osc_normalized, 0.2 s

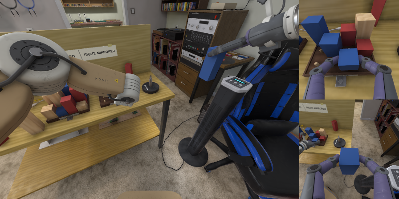R 488 -231 310, 72 38 -58, 47 -88 0, 37, tips 0 -27 146, 0 27 147. L 600 177 42, 76 36 -54, 43 -90 0, 35, tips 0 26 145, 0 -26 146. Base. Head 0 41. Camera 121 -2 422, 75 0 -66, 0 -100 0

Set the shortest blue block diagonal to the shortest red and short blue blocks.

[-0.005, -0.001, 0.002, 0.000, 0.000, 0.000, 0.65, 0.000, 0.000, 0.000, 0.000, 0.000, 0.000, -0.008, 0.000, -0.048, 0.000, 0.000, 0.000, 0.67, 0.000, 0.000, 0.000, 0.000, 0.000, 0.000, 0.000, 0.000, 0.000, 0.000, 0.000]
